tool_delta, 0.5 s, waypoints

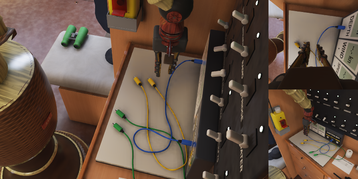R 99 668 580, 1 99 15, 100 0 -8, 26. Camera 1648, 0 80 59, 100 0 0

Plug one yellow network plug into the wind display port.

R478471529510499431500
